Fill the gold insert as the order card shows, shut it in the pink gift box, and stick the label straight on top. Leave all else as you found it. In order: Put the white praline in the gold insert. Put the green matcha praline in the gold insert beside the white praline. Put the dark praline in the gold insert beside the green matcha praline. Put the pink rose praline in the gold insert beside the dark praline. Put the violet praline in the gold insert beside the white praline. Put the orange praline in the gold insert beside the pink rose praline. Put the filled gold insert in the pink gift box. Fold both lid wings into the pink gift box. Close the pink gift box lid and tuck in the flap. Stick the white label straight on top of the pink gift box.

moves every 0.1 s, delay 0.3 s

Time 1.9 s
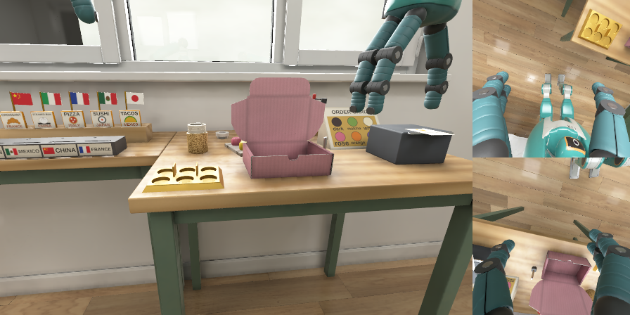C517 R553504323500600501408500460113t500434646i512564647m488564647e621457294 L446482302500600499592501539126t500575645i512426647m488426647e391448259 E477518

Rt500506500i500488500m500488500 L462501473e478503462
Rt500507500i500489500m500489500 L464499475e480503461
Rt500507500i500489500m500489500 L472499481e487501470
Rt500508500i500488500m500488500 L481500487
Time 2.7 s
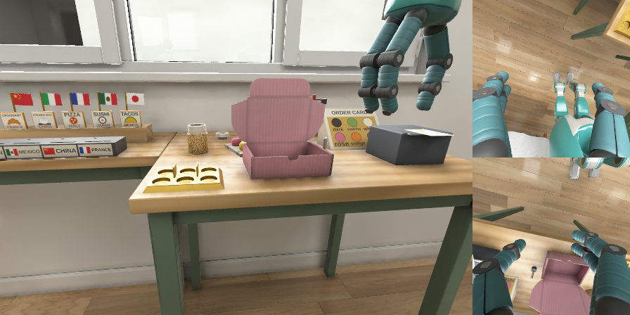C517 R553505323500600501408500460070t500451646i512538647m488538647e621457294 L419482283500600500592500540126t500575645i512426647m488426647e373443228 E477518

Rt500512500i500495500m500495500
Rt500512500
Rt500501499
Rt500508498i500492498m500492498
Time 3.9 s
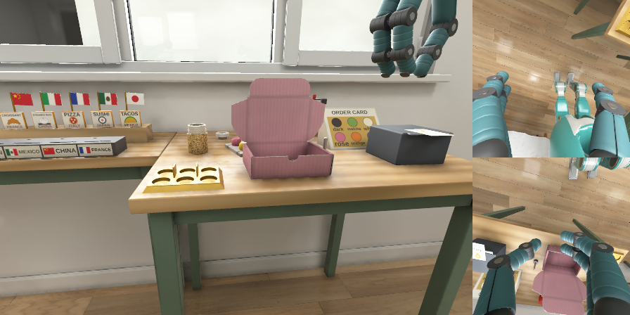C517 R553491323500600501408500460031t500475645i512523646m488523646e620451293 L419482283500600499592500539126t500575645i512426647m488426647e372443227 E477518

hold
hold
hold
hold
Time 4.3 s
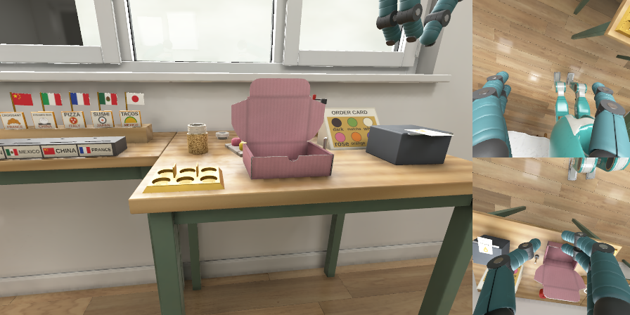C517 R553484323500600501408501460032t500475645i512524647m488524647e618444291 L419482283500600499592500539126t500575645i512426647m488426647e372443227 E477518

R500500501500500501500
R500501503500501501500
R500501506500503502500
R500501508500504502500
R499502510500504503500e501508504
R499503511500505504500e501513506
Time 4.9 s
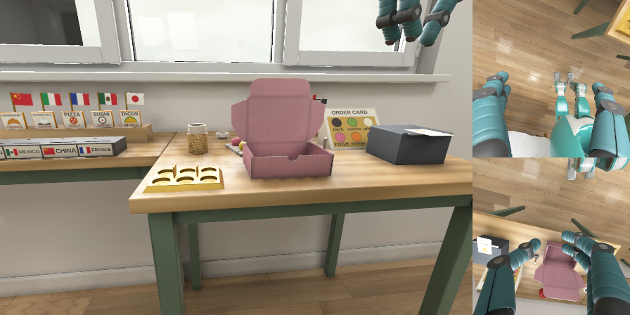C517 R553485323499600501408500460032t500475645i512524647m488524647e618445292 L419482283500600499592500539126t500575645i512426647m488426647e372443227 E477518

R498503513500506504500e500513507
R497504515500507504500e499511507
R495504516500507504500e497510509
R494506517500507504500
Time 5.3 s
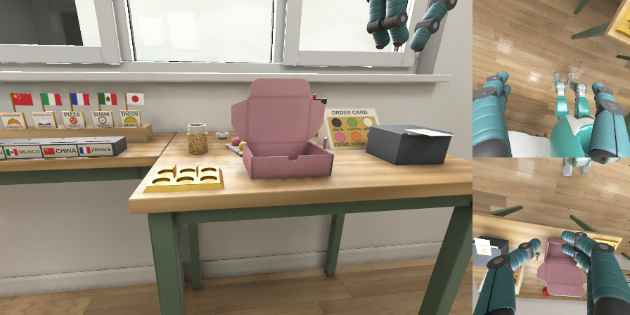C517 R552485327495600501406495466032t500475645i512524647m488524647e619448293 L419482283500600499592500539126t500575645i512426647m488426647e372443227 E477518

R492506519500507504500e494511512
R489506520499506504500e492511514
R487506519499506503500e490509515
R485506519499506503500e489508515
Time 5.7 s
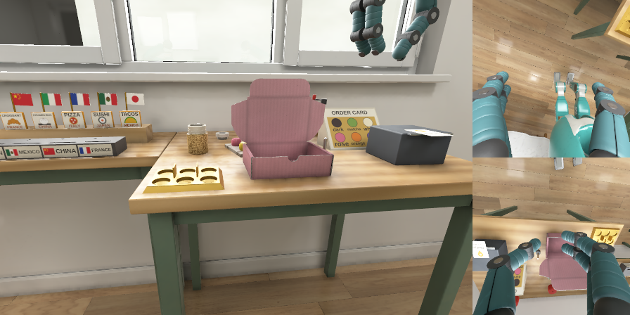C517 R550487334489599501404489476032t500475645i512524647m488524647e618453297 L419482283500600499592500539126t500575645i512426647m488426647e372443227 E477518

R484506520500506502500e486504516
R482505520501505501500e485503516
R481503520501505500500e483499516
R480502519501505499500e481496516
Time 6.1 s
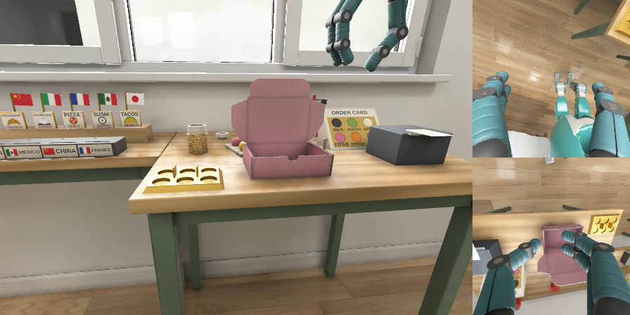C517 R544490342484599501402484485032t500475645i512524647m488524647e613457303 L419483283500600499592500539126t500575645i512426647m488426647e372443227 E477518

R479501518502505498500e480495516
R480499517503504498500e480492514
R481497516503504497500e481490512
R482496515504504496500e479489512
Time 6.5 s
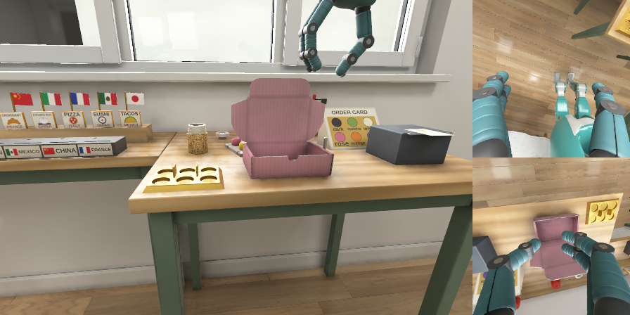C517 R536491351484599503402484492032t500475645i512524647m488524647e606456311 L419482283500600499592500539126t500575645i512426647m488426647e372443227 E477518

R484494515505503496500e480487510
R486493514505503496500e483486507
R488492513505504496500e483485506
R489491512505504496500e485485504
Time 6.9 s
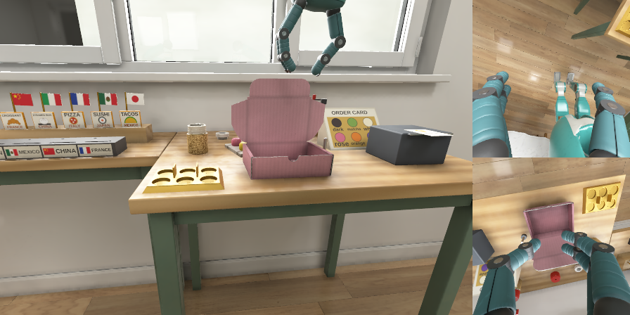C517 R528490358489599508401489498032t500475645i512524647m488524647e597453316 L419483283500600499592500539126t500575645i512426647m488426647e372443227 E477518

R491491510505503496500e486486503
R493490509505502497500e489486501
R495492508505502497500e491490501
R497493507504502498500e493490500
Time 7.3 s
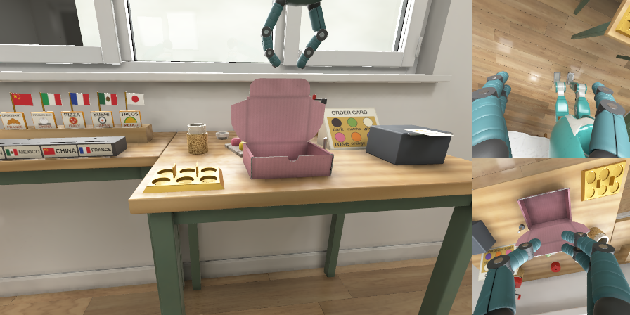C517 R522487364496599516400495502032t500475645i512524647m488524647e589447319 L419482283500600499592500539126t500575645i512426647m488426647e372443227 E477518

R498495505503502498500
R498496503
R499498501
hold
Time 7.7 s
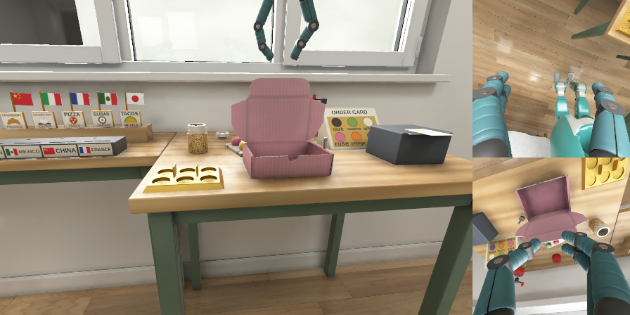C517 R520483368500597522400499505032t500475645i512524647m488524647e585442320 L419482283500600499592500539126t500575645i512426647m488426647e372443227 E477518

hold
hold
B504496503
B511488508
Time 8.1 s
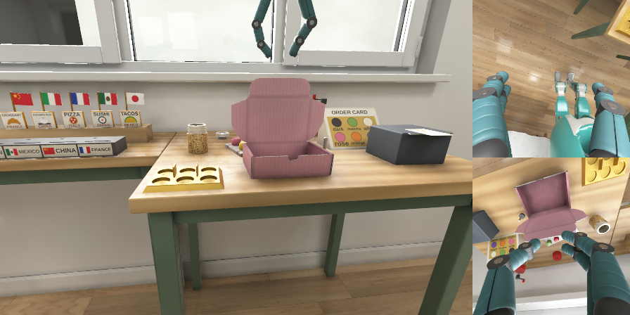C517 R520482368502597524400500506032t500475645i512524647m488524647e584441320 L419482283500600499592500539126t500575645i512426647m488426647e372443227 E477518

B519479513
B525474516
B527473517
B524476515
B517482511
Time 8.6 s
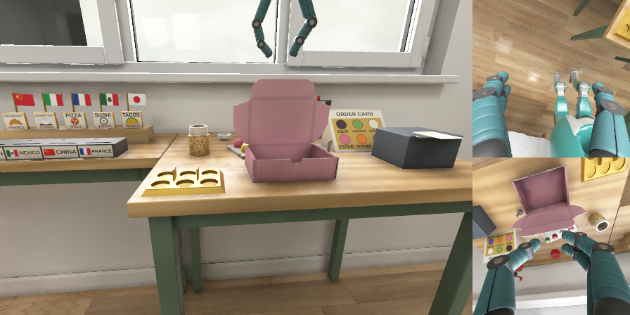C517 R520481368502597524400500506032t500475645i512524647m488524647e584441320 L419482283500600500592500539126t500575645i512426647m488426647e373443228 E477518

R499498498 B508490506
hold
R499498497501500500500
hold
